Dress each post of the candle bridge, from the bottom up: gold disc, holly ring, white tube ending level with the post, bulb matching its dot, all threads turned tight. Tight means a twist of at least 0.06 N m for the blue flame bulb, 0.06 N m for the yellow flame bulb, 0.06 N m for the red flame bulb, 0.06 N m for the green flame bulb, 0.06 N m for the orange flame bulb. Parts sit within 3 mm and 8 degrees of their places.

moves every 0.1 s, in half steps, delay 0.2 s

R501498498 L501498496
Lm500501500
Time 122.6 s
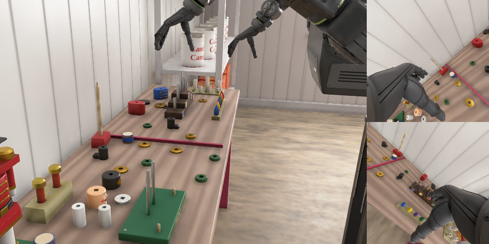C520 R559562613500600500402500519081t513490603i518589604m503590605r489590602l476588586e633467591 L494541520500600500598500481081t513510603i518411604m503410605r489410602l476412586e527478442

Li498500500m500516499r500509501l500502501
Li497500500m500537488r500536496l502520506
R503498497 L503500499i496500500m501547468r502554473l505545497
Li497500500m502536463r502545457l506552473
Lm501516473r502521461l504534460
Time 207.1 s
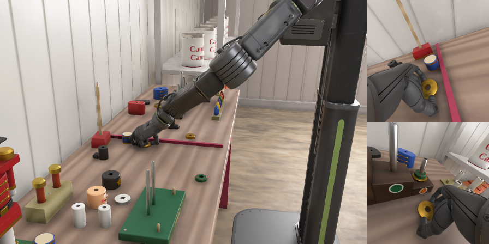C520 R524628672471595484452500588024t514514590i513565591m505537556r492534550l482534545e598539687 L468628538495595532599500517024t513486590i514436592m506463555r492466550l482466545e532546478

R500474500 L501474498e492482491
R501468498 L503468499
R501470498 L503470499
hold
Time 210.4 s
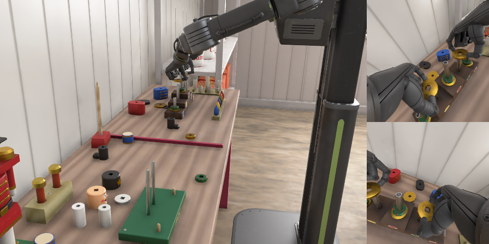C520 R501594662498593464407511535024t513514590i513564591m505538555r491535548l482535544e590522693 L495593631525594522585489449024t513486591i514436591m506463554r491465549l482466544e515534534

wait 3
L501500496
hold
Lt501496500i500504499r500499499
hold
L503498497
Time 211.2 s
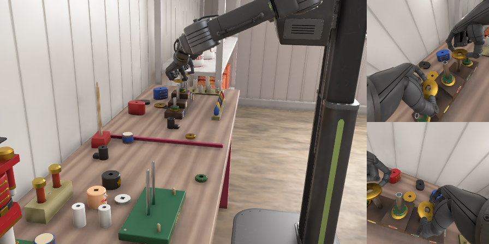C520 R501594662498593464407511535024t513514590i513564591m505538555r491535548l482535544e590522693 L495594631525594522585490449024t513486591i514436591m506463554r491465549l482466544e515534535

hold
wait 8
R503506497 L499506497501500498500
R503514497501500503500 L496514499
R503520497 L498520499
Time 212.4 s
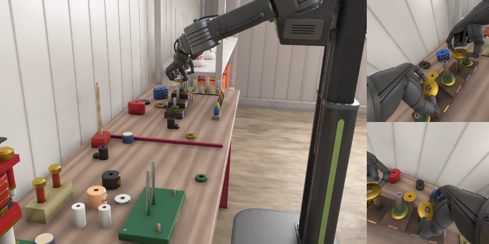C520 R501594662498593464407511535024t513514590i513564591m505538555r491535548l482535544e590522693 L495594631525594522585490449024t514486591i513437591m506463554r491464548l482466544e515535535

R501522498 L498522499501500498500
R501528498499500502500 L501530498
R501542498 L501540498
R503560499 L503558499
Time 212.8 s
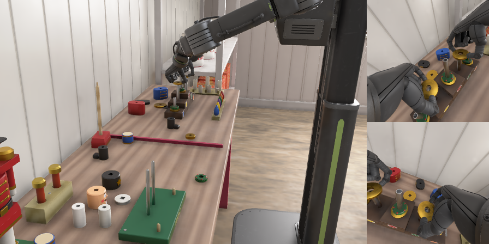C520 R501597662497593464407510535024t513514590i513564591m505538555r491535548l482535544e590524693 L495597631526594523585488449024t514486591i513437591m506463554r491464548l482466544e516536536

R501574498 L503574499
R503576497 L501578498e536544524
R501568496 L501570496
R503544497 L503546497
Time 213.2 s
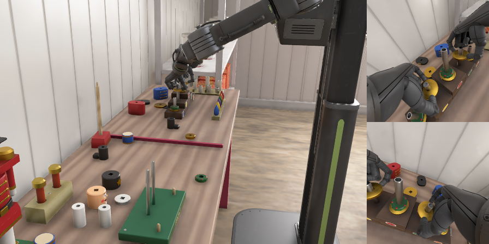C520 R501606662497593464407510535024t513514590i513564591m505538555r491535548l482535544e588528691 L495605631527594523585488449024t514486591i513437591m506463554r491464548l482466544e519540538

hold
hold
hold
R501498498
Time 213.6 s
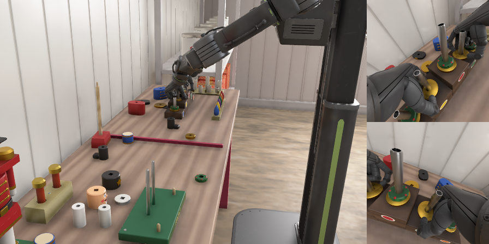C520 R501615662496593464407510535024t513514590i513564591m505538555r491535548l482535544e586533689 L495615631527594523585488449024t514486591i513437591m506463554r491464548l482466544e523545540

hold
Rt500502500i500498500 L501496498t500498499i500502500
R501496498t500501500i500499500 Lt501500500i500501500
Rt500499500i500501500 Lt500501500i500499500
Rt500498500i500502500 Lt499502500i500498500
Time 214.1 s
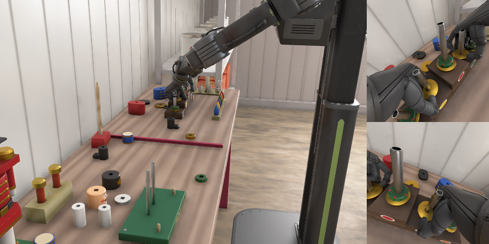C520 R501615662496593464407510535024t513514591i513564591m505538555r491535548l482535544e586533689 L495615631527594523585488449024t514486591i513436591m506463554r491464548l482466544e523545540

R503484499t499497500i500503500 L501490496t499503500i500497500
R503464499t499496501i499504500m500500501r500500501l500500501e503478509 L501476492t498504501i499495500m500500501r500500501l500500501
R503432497t499495502i499505502m500499504l500499503e509460518 L499462477500498500500t499506504i499492504m500500504r500500503
R501400496t500496502m500500505r500499505 L496454453499496502500t499505503m500500505r500500503l500501505
